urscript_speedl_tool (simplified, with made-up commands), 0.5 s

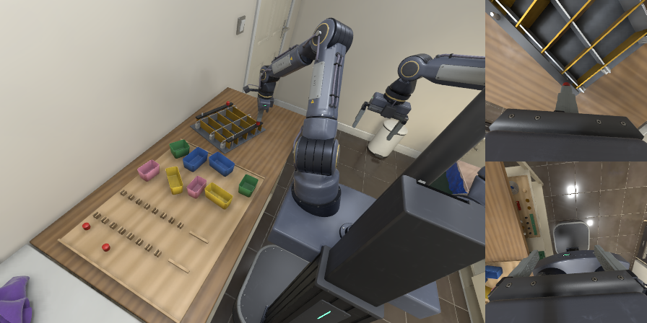R 525 411 644, 0 100 0, 90 0 -43, 110. L 172 606 921, -1 100 0, 1 0 100, 0. Base. Camera 695, 10 70 71, 99 -15 0

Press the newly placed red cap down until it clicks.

right: speedl(in_tool([0.000, 0.000, 0.000, 0.00, 0.00, 0.00]), a=5)
right: rq_move(0)
left: speedl(in_tool([0.001, 0.000, 0.017, 0.00, -0.01, 0.00]), a=5)
left: rq_move(255)
set_base([0.000, 0.000, 0.000])
